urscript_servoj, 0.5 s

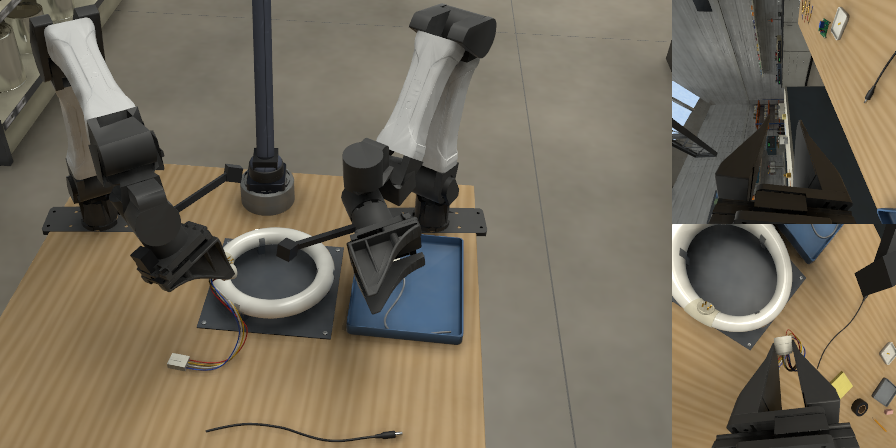R joints 29 10 97 58 71 74, 333 -38 138, 7 41 -91, 66 66 35, 21. L joints 34 -12 154 -47 140 83, 431 171 181, 96 28 -6, -11 17 -98, 36. Camera 1159 113 933, -76 1 -65, 1 100 1
servoj([0.5083, 0.1702, 1.6867, 1.0052, 1.2377, 1.2954]) # right
rq_move(185) # right
servoj([0.6003, -0.2037, 2.6848, -0.8158, 2.4498, 1.4473]) # left
rq_move(133) # left

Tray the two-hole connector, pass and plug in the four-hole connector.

servoj([0.6546, 0.1942, 1.6114, 1.0952, 1.4921, 1.1431]) # right
rq_move(219) # right
servoj([0.4719, -0.2325, 2.6934, -0.8186, 2.4434, 1.4427]) # left
